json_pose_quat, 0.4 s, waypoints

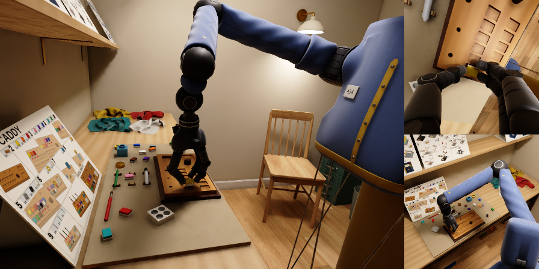R 668 -36 877, -6 -14 -99, -89 -44 12, 21, tips 0 -23 176, 15 19 177, -15 23 178. Base. Camera 740 646 1237, -15 -94 -30, -99 13 8
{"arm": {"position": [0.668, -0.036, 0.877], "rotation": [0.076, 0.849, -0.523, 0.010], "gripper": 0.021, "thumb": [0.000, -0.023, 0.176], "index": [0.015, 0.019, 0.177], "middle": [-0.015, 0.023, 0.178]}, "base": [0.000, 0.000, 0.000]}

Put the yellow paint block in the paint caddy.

{"arm": {"position": [0.668, -0.038, 0.874], "rotation": [0.071, 0.849, -0.523, 0.009], "gripper": 0.018, "thumb": [0.000, -0.021, 0.176], "middle": [-0.015, 0.019, 0.177]}}
